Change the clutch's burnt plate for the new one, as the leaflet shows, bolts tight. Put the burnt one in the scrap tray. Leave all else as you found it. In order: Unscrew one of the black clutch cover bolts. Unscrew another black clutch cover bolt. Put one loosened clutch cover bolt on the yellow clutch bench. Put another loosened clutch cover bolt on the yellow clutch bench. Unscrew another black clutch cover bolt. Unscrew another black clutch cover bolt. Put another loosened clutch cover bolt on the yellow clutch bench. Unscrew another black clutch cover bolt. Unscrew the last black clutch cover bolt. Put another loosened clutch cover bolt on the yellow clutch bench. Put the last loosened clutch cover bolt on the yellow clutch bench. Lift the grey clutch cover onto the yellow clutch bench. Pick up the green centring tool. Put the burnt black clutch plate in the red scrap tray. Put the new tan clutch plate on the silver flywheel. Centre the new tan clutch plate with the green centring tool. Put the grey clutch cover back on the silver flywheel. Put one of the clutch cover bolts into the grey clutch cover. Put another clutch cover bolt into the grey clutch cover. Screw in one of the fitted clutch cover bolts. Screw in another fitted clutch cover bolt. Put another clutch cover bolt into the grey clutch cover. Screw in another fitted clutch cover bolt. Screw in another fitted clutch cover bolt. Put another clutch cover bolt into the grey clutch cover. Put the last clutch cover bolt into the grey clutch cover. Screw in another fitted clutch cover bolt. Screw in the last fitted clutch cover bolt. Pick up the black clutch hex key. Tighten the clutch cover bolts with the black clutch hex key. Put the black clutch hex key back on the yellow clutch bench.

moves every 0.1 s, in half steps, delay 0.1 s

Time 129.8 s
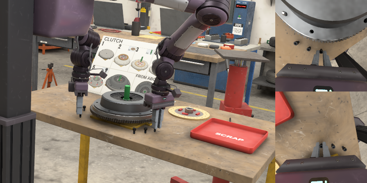C514 R528619596500600500424500435011e554505542 L454619621500600500521500402012e419504668

R499500498500500500510 L498502501500500500510
L498502501500500500508
hold
hold
L497502500
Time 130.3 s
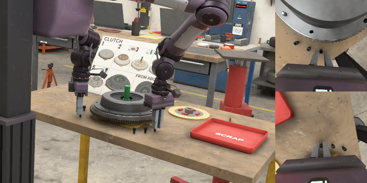C514 R528620596500600500424500436021e554505542 L454620621500600500521500402022e419504668

hold
L496494498
R497492500 L497480500
R497486500 L497462500500498500540
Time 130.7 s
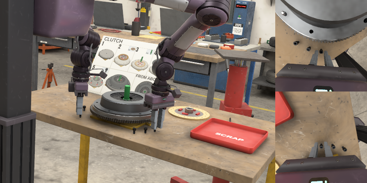C514 R528620596500600500424500435021e554505542 L454619621500600500522500402020e419504668

R497478500 L497444500500484500540
R497472500500500500540 L499432498500466500540
R497462500500500500540 L499434498500450500540
R497452500499498498540 L498442501500436500540e481480508
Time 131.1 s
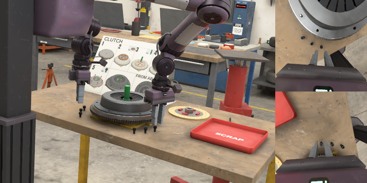C514 R528613596500600500424500435021e554503539 L454604621500600500544500410030e415497671

R497448500499494498540 L502452506500430500540e483482510
R497444500500492500540 L508458511500428500540e485490506
R497444502500488500540 L515468518500428500540e486498505
R494448509500486500540 L525478524500428500537e492500503
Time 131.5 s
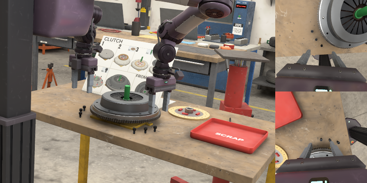C514 R528603596500600500427500432061e555499536 L456596623501600500581500441080e412494672

R488456521500486500540 L527488528498428501500e496506501
R483466532500486500540 L526496530500428500500e497512500
R480480544499486498534 L526500530500426500500e502510499
R477492548497486500500 L528500529500426500500e500514500
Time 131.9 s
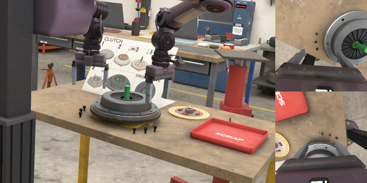C514 R525594603500600500436501423101e555496542 L463594630500600500600500501110e410496673

R476496549500486500500 L529498531500428500500e502516499
R479498547500488500500 L529498531500428500500e506500498
R480504538500490500500 L530500532502430499500e512490496
R484508533502492499500 L533500536502432499500e512492496
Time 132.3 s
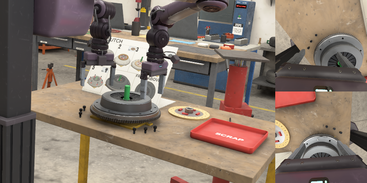C514 R522594612500600500443500418110e554496552 L469594636500600500588500548110e411497672

R488512521 L531506534500436500500
R490512514500498500500 L529510531500446500500
R493510507 L518514519500464500500
R497508502 L507516507500482500500
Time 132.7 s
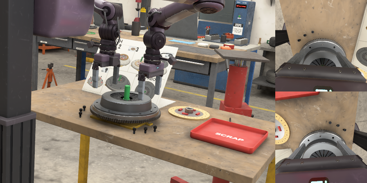C514 R520597617500600500446500416110e553498559 L477596644500600500556500583110e414499671

L501510502
hold
hold
hold
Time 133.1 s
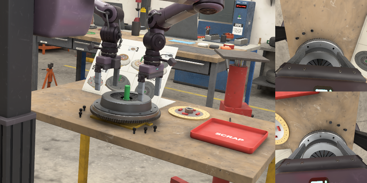C514 R520598617500600500446500416110e553498559 L477598644500600500554500584110e415500671

R497508500 L497508500
R497520500 L497520500
R499532498 L497532500
R499538498 L498538501
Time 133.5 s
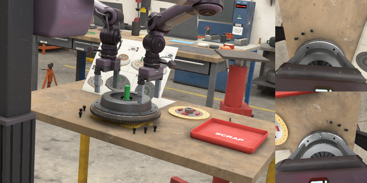C514 R520602617500600500445500416110e552500560 L477602644500600500554500584110e415503670

R496534498 L499534498
R494524499 L499524498502500499500
R492510503 L502510496
R489500505501500502500 L507502493499500498500
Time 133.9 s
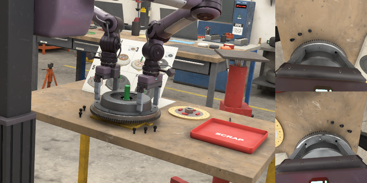C514 R519608617500600500446500416110e552503561 L478608644500600500554500584110e416506669

R481498508502500503500 L512498489498500497500
R478498511503500505500e496498512 L516498488498500494500
R472498515505500507500 L523498484496500491500
R465498520507500510500 L529496479495500489500
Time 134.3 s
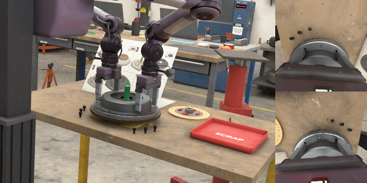C514 R518608618499600500446500416110e552503562 L479608643501600500554500584110e417507669

R463498521 L531496478
hold
hold
R463488521 L531486478
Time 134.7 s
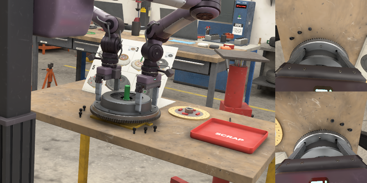C514 R518608618499600500446500416110e552503562 L479608643500600500554500584110e417507668

R463476521 L531476478
R463462521 L531462478
R463448521 L531446478e502474503
R463430521 L530430476e499464506
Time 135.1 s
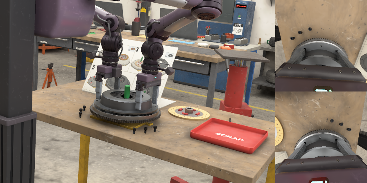C514 R518604618499600499445499416110e552501561 L479604644500600499555501584110e416504669

R463416521 L530414476
R458400524 L526398482494498487500
R448394534e501480504 L517392490e483426510
R422416553e484448550 L489414508e460412513
